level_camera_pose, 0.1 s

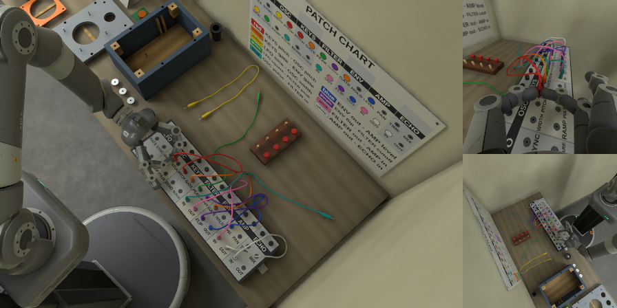R -183 1080 349, 75 36 -56, -60 0 -80, 3, tips 0 -15 158, 30 94 176, 0 11 161, -30 94 177. Base. Camera 1184, -2 95 32, 100 2 0
R454770337575536444440500420003t500500500i500500500m500500500r500500500 B500500500

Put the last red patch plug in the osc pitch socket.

R454770337575536444440500420000t500510493m500485491r500501500
